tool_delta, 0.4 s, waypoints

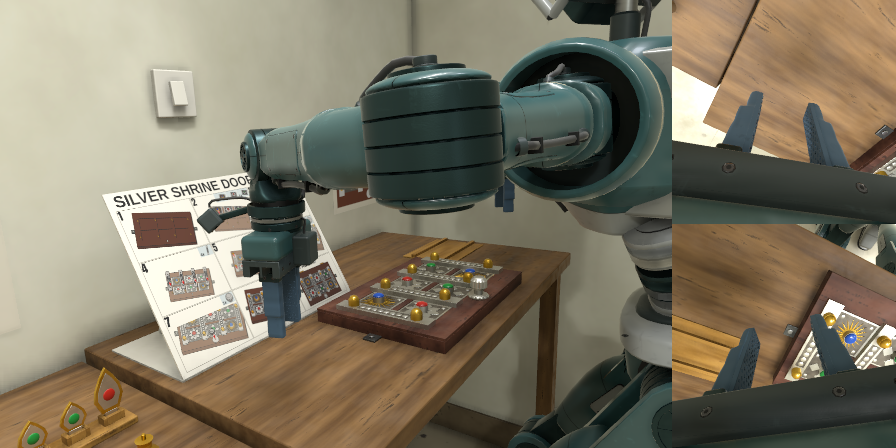R 361 200 1077, 2 100 1, -1 1 -100, 50. L -77 245 591, 0 100 0, 29 0 96, 40. Base. Camera 359, -1 21 98, 100 5 0

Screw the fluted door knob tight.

done
